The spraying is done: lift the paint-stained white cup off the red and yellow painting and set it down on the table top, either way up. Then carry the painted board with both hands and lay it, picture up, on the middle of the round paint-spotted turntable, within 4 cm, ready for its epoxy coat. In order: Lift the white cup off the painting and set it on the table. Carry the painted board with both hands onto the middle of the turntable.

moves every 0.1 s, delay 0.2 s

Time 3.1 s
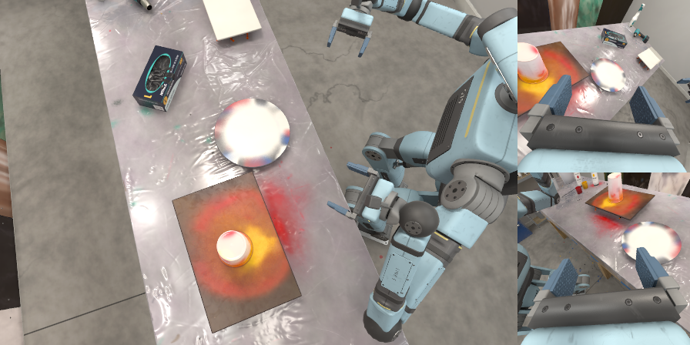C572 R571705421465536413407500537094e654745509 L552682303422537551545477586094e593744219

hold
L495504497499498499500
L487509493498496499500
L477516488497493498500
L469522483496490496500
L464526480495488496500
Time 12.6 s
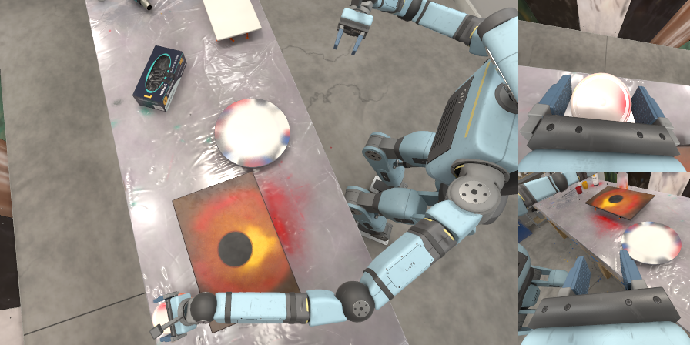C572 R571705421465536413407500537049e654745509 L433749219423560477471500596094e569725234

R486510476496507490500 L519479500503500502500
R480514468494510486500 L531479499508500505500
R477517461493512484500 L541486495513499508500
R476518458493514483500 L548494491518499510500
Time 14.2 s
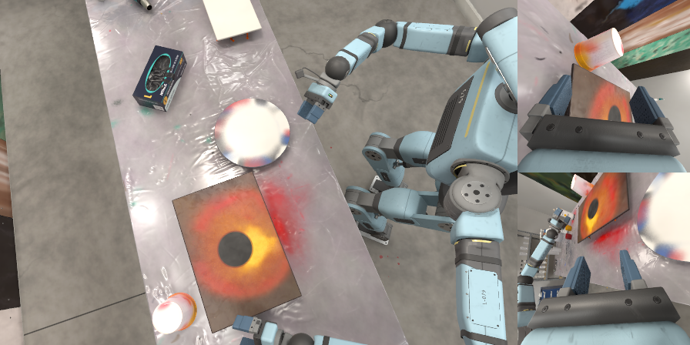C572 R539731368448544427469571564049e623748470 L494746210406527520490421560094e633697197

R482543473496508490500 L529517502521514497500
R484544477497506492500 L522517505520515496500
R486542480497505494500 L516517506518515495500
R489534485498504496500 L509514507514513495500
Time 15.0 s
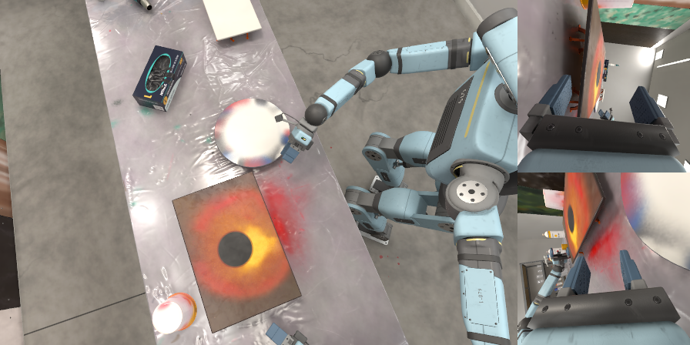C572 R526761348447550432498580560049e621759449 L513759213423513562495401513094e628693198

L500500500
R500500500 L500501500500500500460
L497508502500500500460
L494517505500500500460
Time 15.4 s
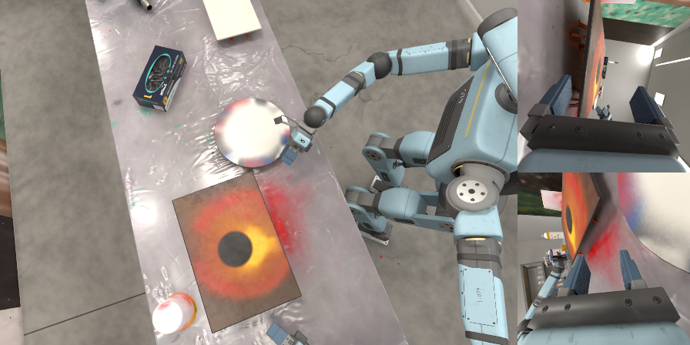C572 R526762348446550432498580560049e621759448 L513759213423512563495401513094e628693198

L489522509500500500463
L485521512
L483515515
L482507515
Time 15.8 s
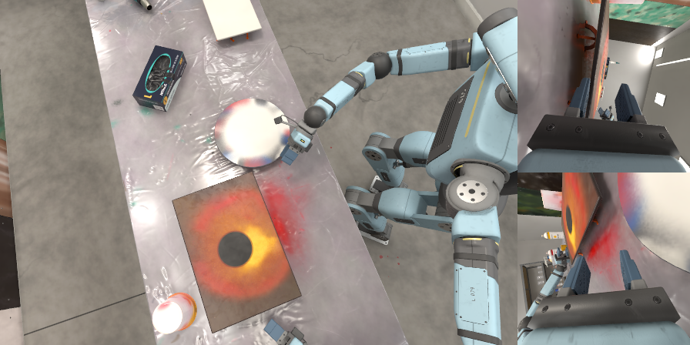C572 R526762348446550432498580560049e621759448 L510767216423512563495401513034e621698199

L483503515
L484503513
L489502508
hold
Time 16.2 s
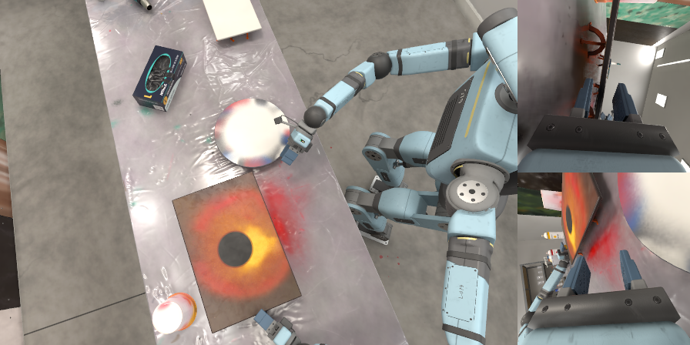C572 R526762348446550432498580560049e621759448 L502770222423512563495401513034e615702201

hold
hold
hold
L500500500500500500466
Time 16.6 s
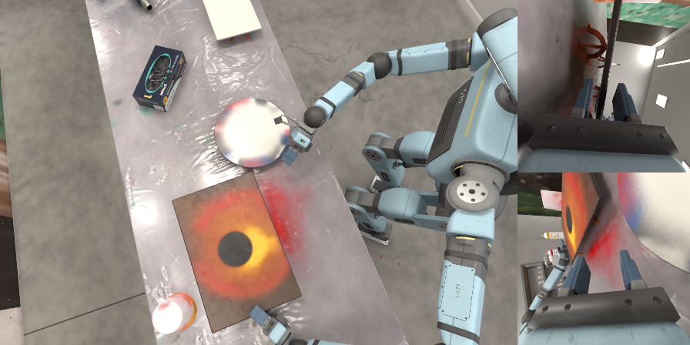C572 R526762348446550432498580560049e621759449 L500770223423512563495401513034e614702201

hold
hold
hold
hold
hold
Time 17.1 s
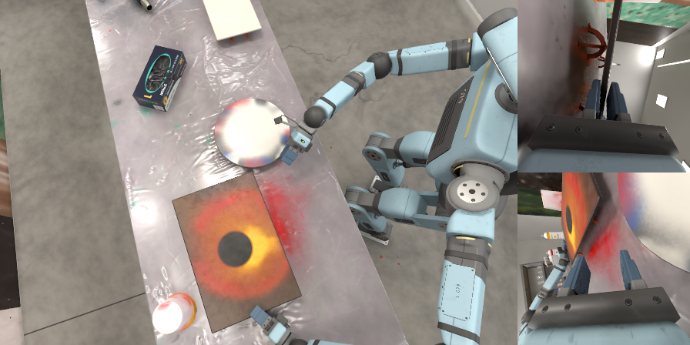C572 R526762348446550432498580560049e621759448 L500770223423512563495401512013e614702201

L500500501500500501500
L500498500507500503500
L501496500510501504500
L502498501506503502500
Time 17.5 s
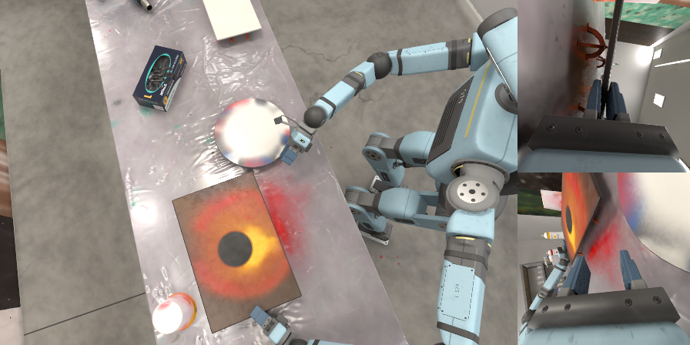C572 R526762348446550432498580560049e621759448 L500770223423508563497400508011e613703201

L503499502501505501500
L506497505500507500500
L508498506500509500500
L508499507501511501500
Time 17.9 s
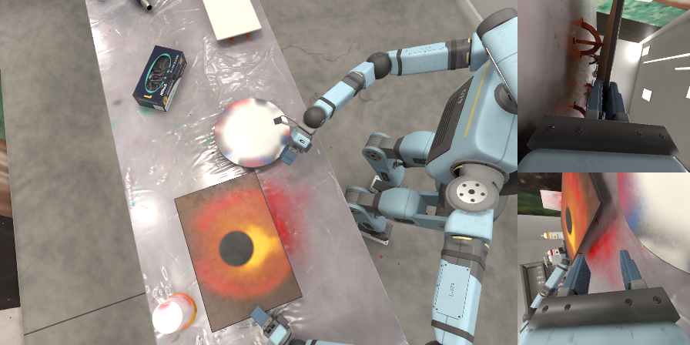C572 R526762348446550432498580560049e621759448 L501770224426500567500400500009e611704202

L507499508501511500500
L508498509501511500500
L508498509501510500500
L507498509501509500500
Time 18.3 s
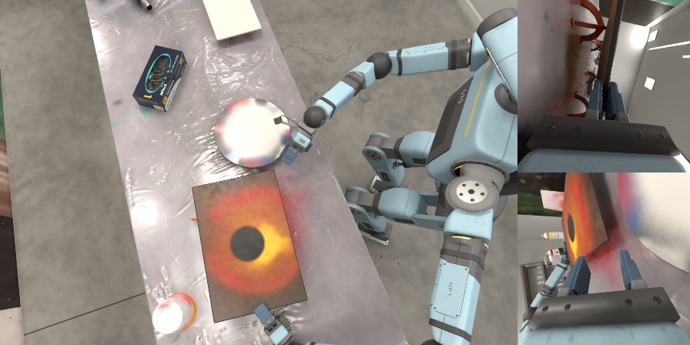C572 R526762348446550432498580560049e621759448 L504770227438501579499400501009e609705203

L506499507501508500500
L504499506501506500500
L503499504501504500500
hold
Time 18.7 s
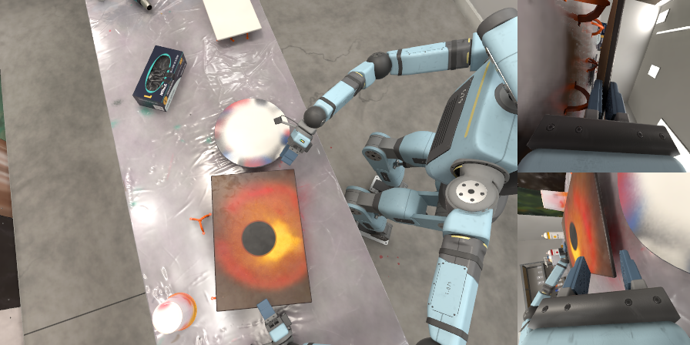C572 R526762348446550432498580560049e621759448 L507769230449501586501400501009e608706203

L501499501
hold
hold
R496503496
R492507490
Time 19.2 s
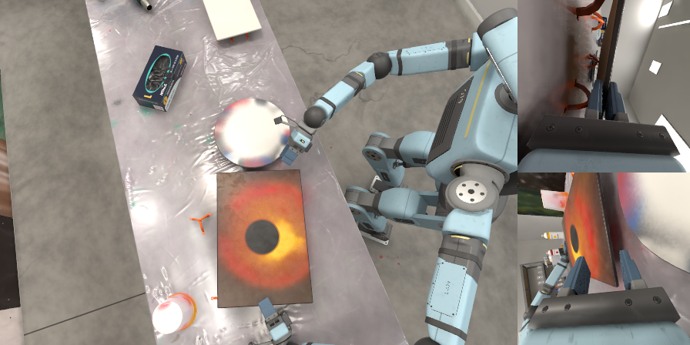C572 R526762348446550432498580560049e621759448 L507769231450500587501400501009e608706203

R490510487500500501500
R489511487
R489511486500501501500
R489511487500501501500
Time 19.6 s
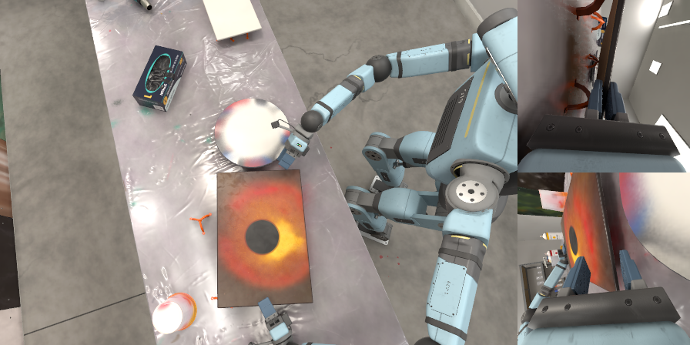C572 R523766343446549432497580560049e620759442 L507769231450500587501400501009e608706203

R491509488
R493507490500500501500
R496504495
R499501499
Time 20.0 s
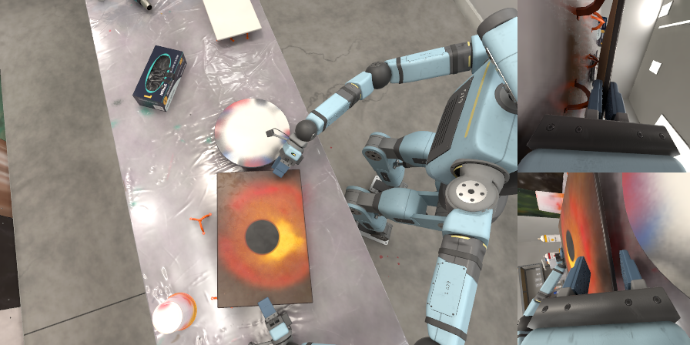C572 R518770338445549432497580560049e618758434 L507769231450500587501400501009e608706203

hold
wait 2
R500500500500500500468
hold
hold
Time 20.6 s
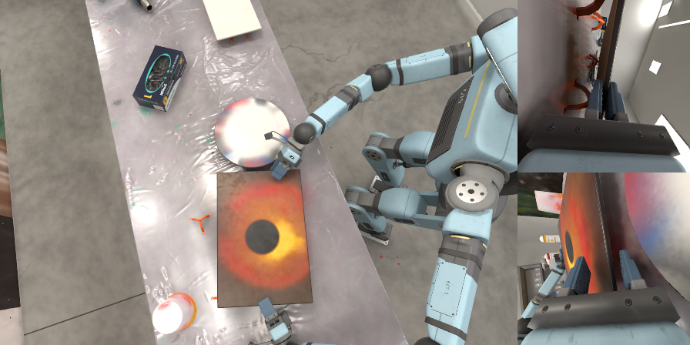C572 R518771337445549432496580560049e618758434 L507769231450500587501400501009e608706203

hold
L500498501501501499500
hold
R500499500
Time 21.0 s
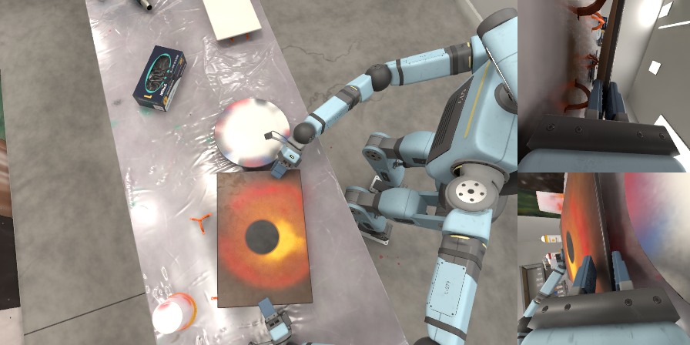C572 R518771337445547431496581559028e619759434 L507769231451500587500400501009e607706204

R500496500 L501495501497501499500
R500492500 L501491502491501499500
R501486500 L501488502485501500500
R501482499 L502486502480501500500
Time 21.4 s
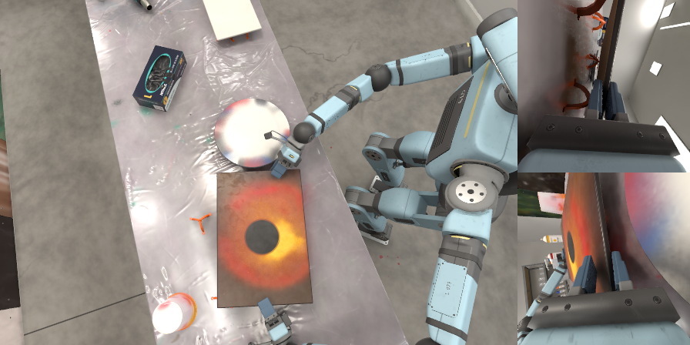C572 R517770337446547431497582558027e618758434 L507768231451505587499400505010e609705203

R501480499 L501485502477501500500
R501479498 L501484502476500500500
R501480498 L501485502477500500500
R501482498 L501486503479500500500
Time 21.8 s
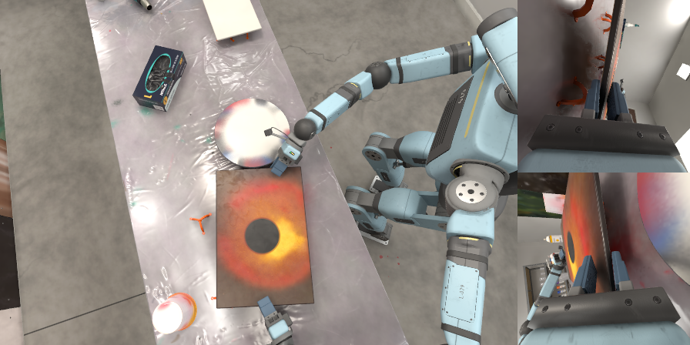C572 R517762337445547431497581558027e617755435 L507762232452529583497405532018e617698200

R500486498 L500490503483500500500
R500489497 L500493503487500501500
R501493496 L500497503
L501498503495501501500
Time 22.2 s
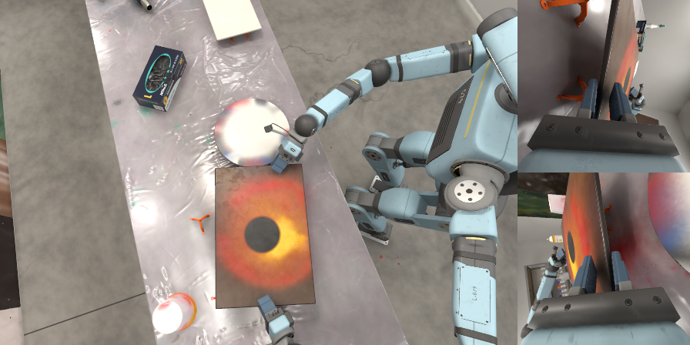C572 R517757338445548431497581558027e616753436 L507758232452546575496414551024e621693200

R501497496
hold
R501497498 L501500505
R500497507 L500500514e502503499
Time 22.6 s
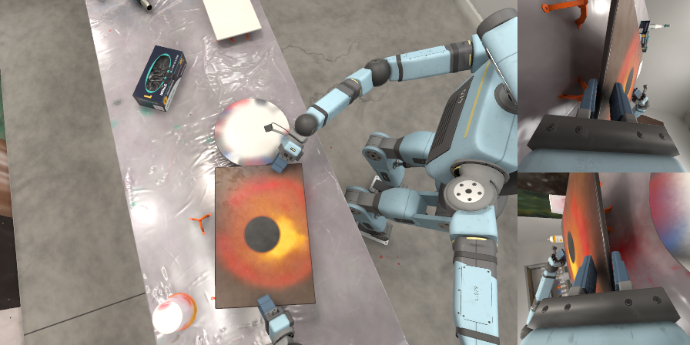C572 R517757338445548431497581558027e616753436 L507757232452547574496414552024e621693200

R498498518 L500500525497500501500e499501500
R496498531502499501500 L499500538e497500501
R495499541 L499501548497500500500
R494498547503499502500 L499500554497500500500
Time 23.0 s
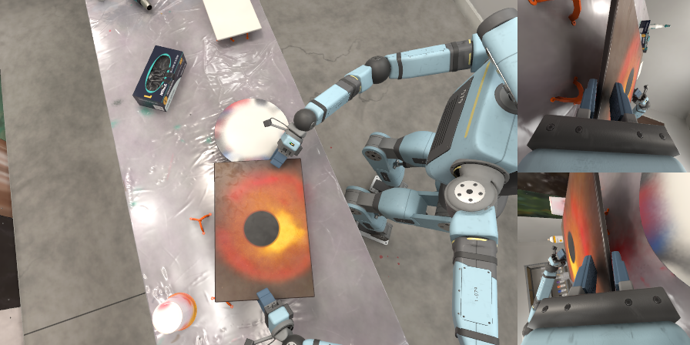C572 R516757347446548431497581558027e617754442 L507758241451547573496415552024e620694200

R493498549503499502500 L500500556498500500500
R493498549503499502500 L500500556498500500500
R493499549503499502500 L499501556498500500500
R493499550503499502500 L499501557498500500500
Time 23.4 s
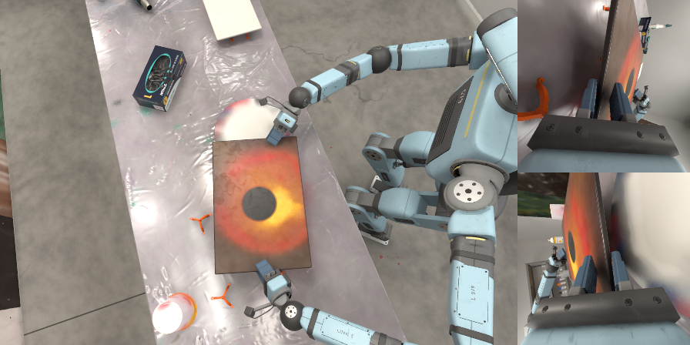C572 R513757369447547429496581558027e620754455 L505758263450548572494415553024e616695201

R493499549503499502500 L500500557498500500500
R493498547503499502500 L500500555498500500500
R493498544503499502500 L500500552498500500500
R493498540503499502500 L500501548499500500500
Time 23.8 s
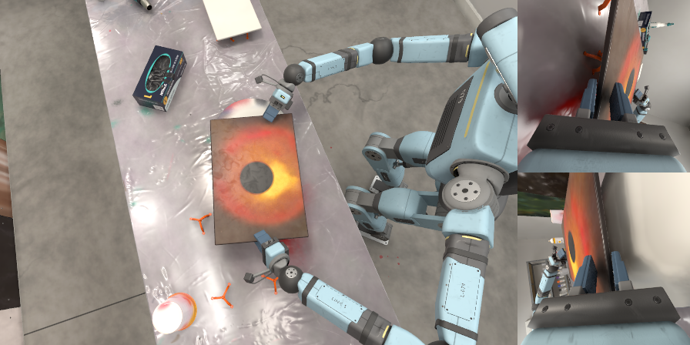C572 R509758393449547428495581558027e623754465 L504758286448548571493415553024e607699204

R494498536503499502500 L501501544499500500500
R495498534503499502500 L501500542
R495499534 L500500543498500500500
R494500537502499502500 L500502545
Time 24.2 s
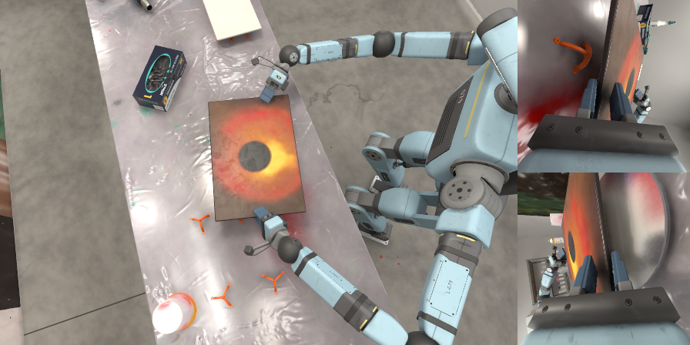C572 R506758411450548427494581558026e625752471 L503759304447548570493415553024e599709207

R493502538 L499504547499499500500e476535519
R494508536 L499509544e476532521
R495515531503499502500 L499516540
R496523521 L500524530
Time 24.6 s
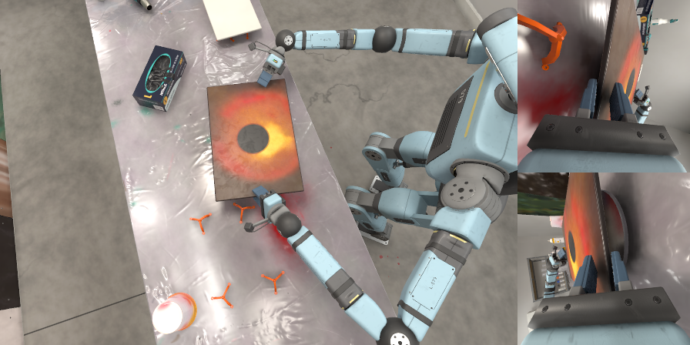C572 R504761430451547427493582557026e625750474 L502762323446548569492415553024e590723214

R497526511 L500528520
R499523503 L501524511
R499515498 L502517507
R500507496 L502508504
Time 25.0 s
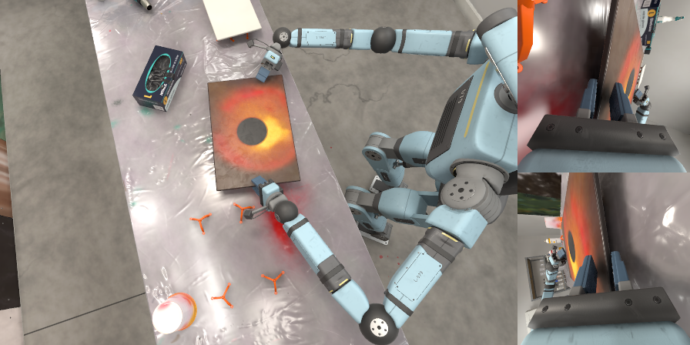C572 R503772438452548426493581558026e625751472 L501773331446548569492415552024e586733220

hold
L502501503
hold
R499499495502500501512 L502501503498500500517
hold
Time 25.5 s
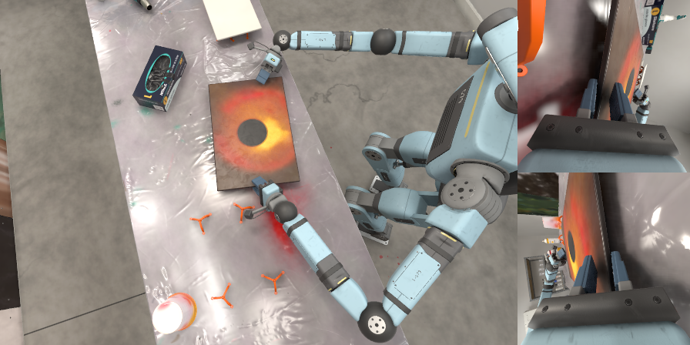C572 R503774438452547426492581558026e625752471 L501775331446547569492415552024e586734220

hold
hold
R500500502 L500500499
R504496507 L504496494
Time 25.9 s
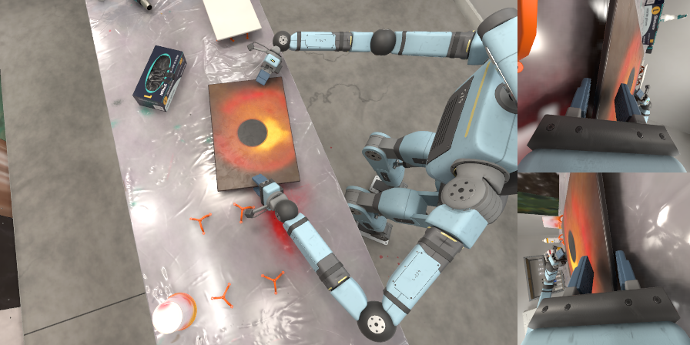C572 R503774437451548427491581559038e625752471 L502775332446548569492415553041e585735221

R509491513 L510492488
R514487518 L514487482
R516482521 L516481480
R514473520 L515473481
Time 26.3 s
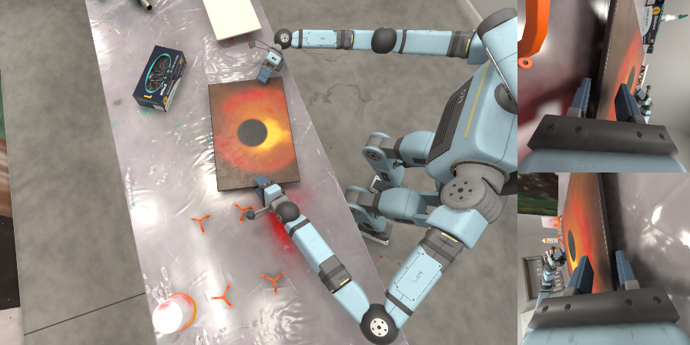C572 R505771441451548427491580559038e629753477 L504773328446549569492416553041e589729216

R511464517 L512465484
R509461513 L510461487
R508464510e504490512 L508463490
R505472508 L506472493
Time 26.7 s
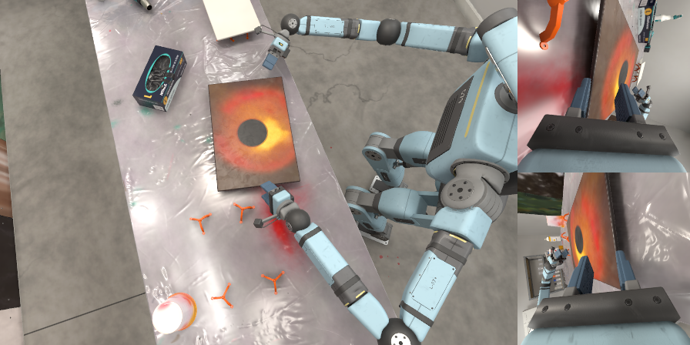C572 R511759449451548427491580559038e633749486 L510759320446549568492416553041e596715210

R503482505500500500500 L504482495
R501490503 L501492498
hold
L500500500
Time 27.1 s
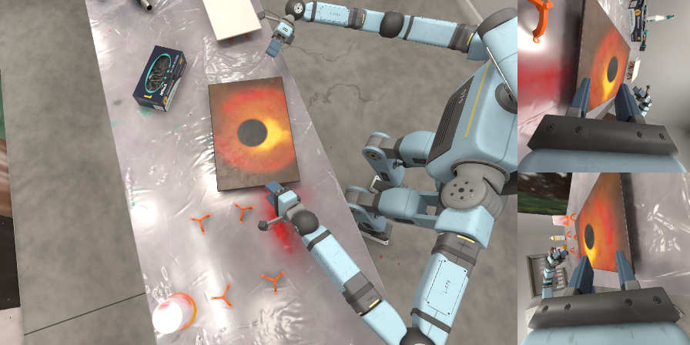C572 R513748452451548428491580559038e633746489 L513748317446549568492416554041e599709208

L500500500
hold
hold
hold
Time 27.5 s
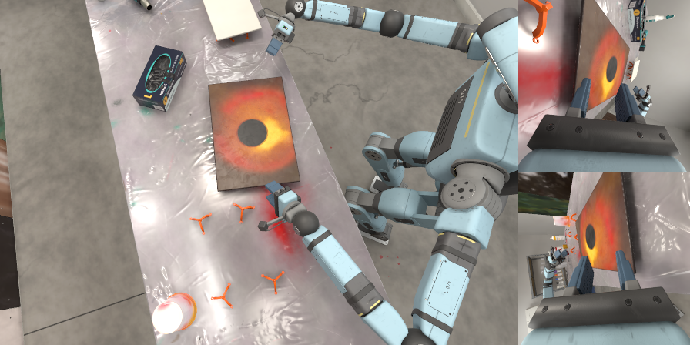C572 R513747452451548428491580559038e633746489 L513748318446549569492416553041e599709208

hold
hold
hold
hold
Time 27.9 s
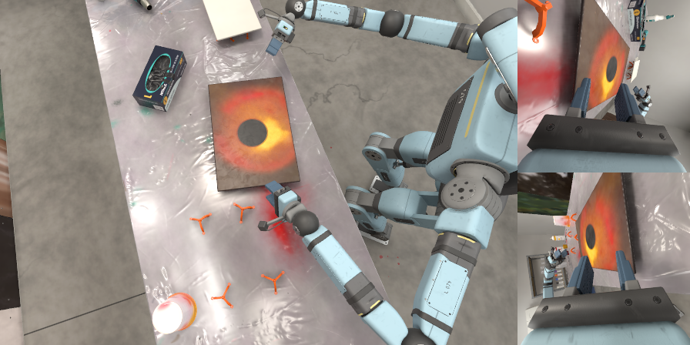C572 R513747452451548427491580559038e633746489 L513748318446549569492416553041e599709208

done
